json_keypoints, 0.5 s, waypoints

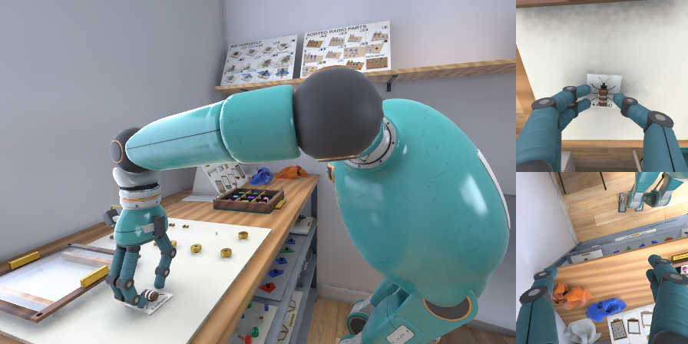R 291 -358 245, 0 0 -100, 0 100 0, 126, tips 0 -75 146, 12 74 147, -12 74 147. L 328 585 34, 1 3 -100, 11 -99 -3, 31, tips 0 25 145, 12 -24 146, -12 -24 146. Base. Camera -43 822 299, 51 -84 -17, -86 -52 -3
{"right": {"points": [290.9, -358.5, 365.2, 290.7, -431.4, 245.1, 291.0, -285.3, 245.3], "thumb": [0.0, -74.9, 145.6], "index": [11.5, 73.6, 146.7], "middle": [-11.5, 73.6, 146.7]}, "left": {"points": [326.5, 581.3, 154.4, 330.7, 559.7, 33.7, 325.1, 610.5, 35.2], "thumb": [0.0, 24.6, 145.0], "index": [11.5, -23.8, 146.3], "middle": [-11.5, -23.5, 146.3]}, "base": [0.0, 0.0, 0.000]}

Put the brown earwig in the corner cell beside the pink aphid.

{"right": {"points": [291.0, -358.5, 365.4, 290.9, -431.4, 245.3, 291.3, -285.3, 245.5]}, "left": {"points": [326.9, 580.8, 151.3, 330.7, 566.4, 30.8, 326.6, 602.8, 31.9], "thumb": [0.0, 16.8, 145.0], "index": [11.5, -16.3, 146.3], "middle": [-11.5, -16.0, 146.3]}, "base": [-0.1, 0.0, 0.000]}
